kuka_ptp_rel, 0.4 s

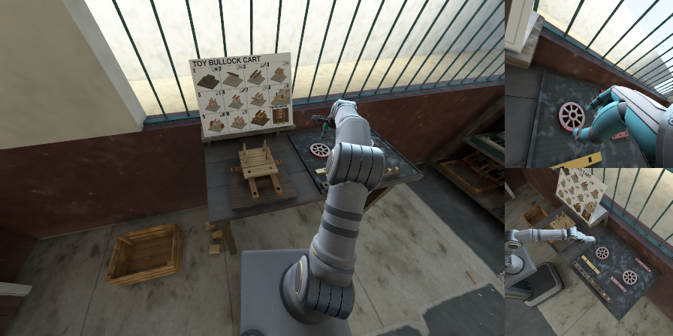R joints 15 36 -6 70 4 37 7, 627 -188 959, 4 7 -100, 89 -46 1, 23, tips 12 15 105, 12 64 105, 6 36 62. Torso joints 479. Base. Camera 17 156 1448, 65 -2 -76, -3 -100 0

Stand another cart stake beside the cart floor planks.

PTP_REL {A1 21.20, A2 4.01, A3 14.58, A4 -1.08, A5 9.68, A6 2.68, A7 -34.84}
GRIP(22.8)
